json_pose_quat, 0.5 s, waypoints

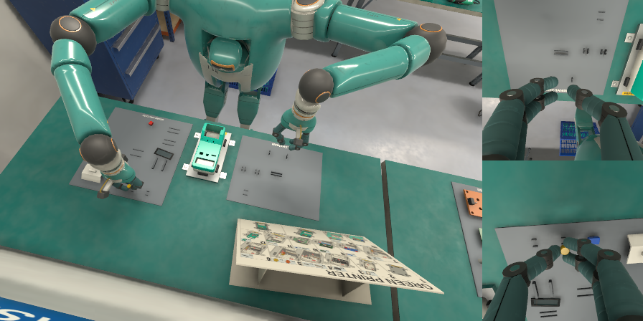R 618 -194 44, 0 -5 -100, 0 -100 5, 1, tips 0 -11 146, 12 9 147, -12 7 147. L 411 262 168, 0 0 -100, 0 -100 0, 12, tips 0 15 146, 12 -14 147, -12 -14 147. Base. Camera 815 156 761, -46 -3 -89, -21 98 8
{"right": {"position": [0.618, -0.194, 0.044], "rotation": [0.027, 1.000, -0.002, 0.002], "gripper": 0.001, "thumb": [0.000, -0.011, 0.146], "index": [0.012, 0.009, 0.147], "middle": [-0.012, 0.007, 0.147]}, "left": {"position": [0.411, 0.262, 0.168], "rotation": [0.002, 1.000, 0.002, -0.001], "gripper": 0.012, "thumb": [0.000, 0.015, 0.146], "index": [0.012, -0.014, 0.147], "middle": [-0.012, -0.014, 0.147]}, "base": [0.000, 0.000, 0.000]}

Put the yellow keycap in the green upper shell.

{"right": {"position": [0.505, -0.049, 0.101], "rotation": [0.005, 1.000, -0.002, -0.001], "gripper": 0.000, "thumb": [0.000, -0.006, 0.144], "index": [0.012, 0.005, 0.145], "middle": [-0.012, 0.004, 0.146]}, "left": {"position": [0.411, 0.261, 0.168], "thumb": [0.000, 0.015, 0.145]}}
